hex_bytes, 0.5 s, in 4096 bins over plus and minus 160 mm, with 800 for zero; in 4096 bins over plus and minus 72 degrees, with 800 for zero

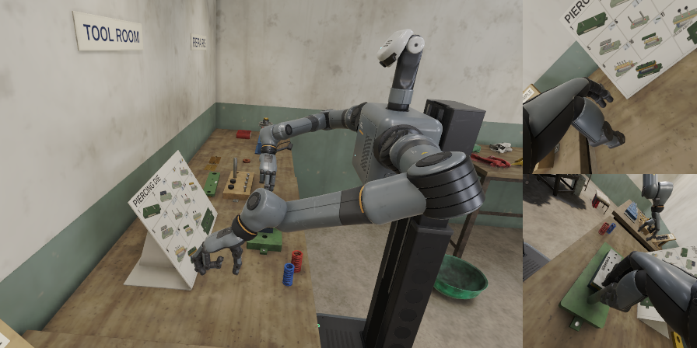R 63 517 1115, -2 100 -2, -5 -2 -100, 14, tips 17 31 124, 25 60 125, 6 62 125, -14 42 56. L -75 523 626, 0 100 -1, 100 0 -6, 65, tips 17 -6 123, 27 -87 125, 6 -87 125, -13 -40 66. Base. Camera 633, 2 38 92, 100 -6 0

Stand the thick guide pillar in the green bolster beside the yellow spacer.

80C80280A800800800B107FD7768058108878048008977F97FF7F383480080080080080080052B800800800800800800800800800800800800800800800
